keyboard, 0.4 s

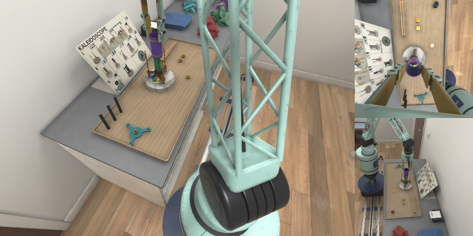R -104 420 773, 0 100 0, 84 0 -54, 56. Base. Camera 718, 0 82 57, 100 0 0

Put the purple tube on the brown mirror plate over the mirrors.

> f28 x3
